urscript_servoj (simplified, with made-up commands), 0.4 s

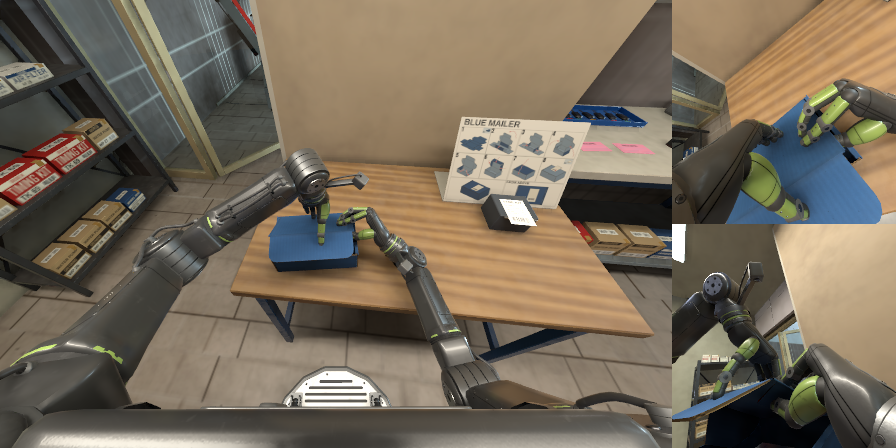R joints 12 6 -11 79 128 -51 -68, 501 -12 157, 16 98 -11, 63 -1 78, 4, tips 13 23 124, 21 40 121, 4 44 123, -13 46 121, -28 49 109. L joints 59 17 -59 98 43 -103 61, 482 37 152, -29 0 -96, -96 -1 29, 96, tips 15 12 122, 21 -106 124, 4 -106 125, -13 -107 122, -28 -104 102. Torso joints 459. Base. Head 0 50. Camera 101 0 623, 64 0 -77, 0 -100 0
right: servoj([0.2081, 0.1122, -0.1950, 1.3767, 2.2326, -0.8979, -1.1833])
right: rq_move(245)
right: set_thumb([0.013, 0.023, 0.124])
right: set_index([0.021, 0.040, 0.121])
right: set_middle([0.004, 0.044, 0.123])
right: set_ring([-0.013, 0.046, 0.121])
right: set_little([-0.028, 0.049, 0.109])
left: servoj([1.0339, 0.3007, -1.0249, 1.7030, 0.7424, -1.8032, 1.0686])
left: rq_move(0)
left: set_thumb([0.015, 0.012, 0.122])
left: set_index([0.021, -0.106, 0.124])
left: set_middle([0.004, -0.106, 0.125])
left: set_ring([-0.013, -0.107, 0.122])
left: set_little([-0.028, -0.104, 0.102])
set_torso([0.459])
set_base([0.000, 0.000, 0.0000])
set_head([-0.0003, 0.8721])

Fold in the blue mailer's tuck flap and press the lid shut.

right: servoj([0.2064, 0.1075, -0.1948, 1.3736, 2.2345, -0.8893, -1.1778])
right: rq_move(255)
right: set_thumb([0.030, 0.064, 0.106])
right: set_index([0.020, 0.040, 0.122])
right: set_middle([0.005, 0.039, 0.119])
right: set_ring([-0.011, 0.041, 0.118])
right: set_little([-0.027, 0.046, 0.108])
left: servoj([1.0482, 0.2722, -1.0059, 1.6518, 0.7900, -1.8412, 1.0686])
left: set_thumb([0.020, 0.008, 0.123])
left: set_middle([0.003, -0.103, 0.126])
left: set_ring([-0.012, -0.107, 0.122])
